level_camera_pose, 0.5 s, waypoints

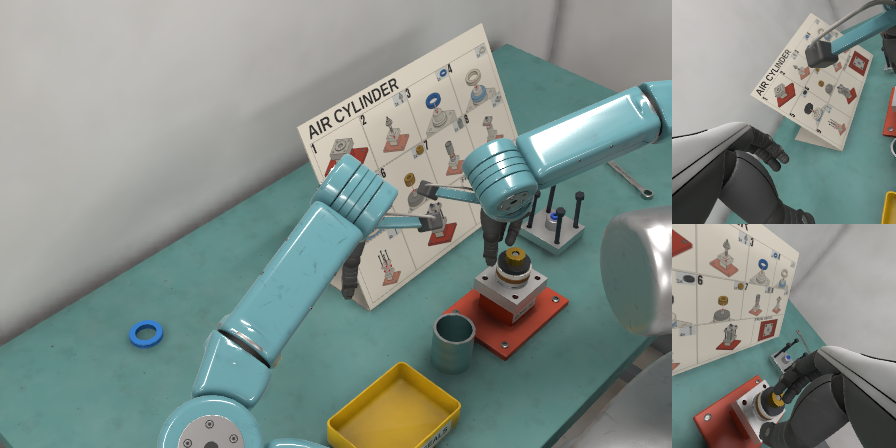R 224 838 914, 0 100 -1, 47 1 88, 34, tips 15 21 124, 24 70 125, 7 70 125. L 6 774 807, 0 100 0, 27 0 -96, 63, tips 15 -8 125, 21 -86 126, 4 -86 126. Base. Camera 1005, 0 66 75, 100 0 0
R556709478500600499547501588034t500500500i500500500m500500500 L502693452500600500527500404063t500500500i500500500m500500500 B500500500

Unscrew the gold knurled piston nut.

R565715487500600500593500536033t500501500 L502693452500600500527500404064m500501499
